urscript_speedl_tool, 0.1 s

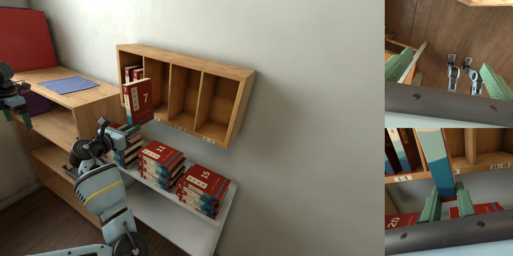R -182 392 612, 50 0 87, 86 -9 -49, 24. L -679 463 670, 0 100 0, 93 0 -36, 110. Base. Camera 685, 6 52 85, 99 -12 0

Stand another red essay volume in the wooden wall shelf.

speedl(in_tool([0.021, -0.039, -0.002, -0.03, -0.02, 0.25]), a=5) # right
rq_move(255) # right
speedl(in_tool([0.000, 0.000, 0.000, 0.00, 0.00, 0.00]), a=5) # left
rq_move(0) # left
set_base([0.000, 0.000, 0.00])
